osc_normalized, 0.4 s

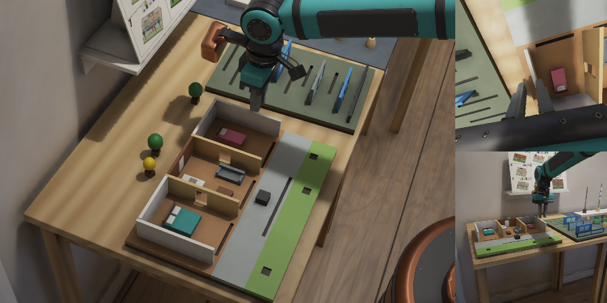R 680 -186 858, 0 0 -100, 35 94 0, 18. Camera 702 811 1830, 2 -66 -75, -99 -9 5

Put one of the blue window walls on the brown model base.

[-0.102, -0.394, 0.014, -0.001, -0.009, -0.741, 0.67]
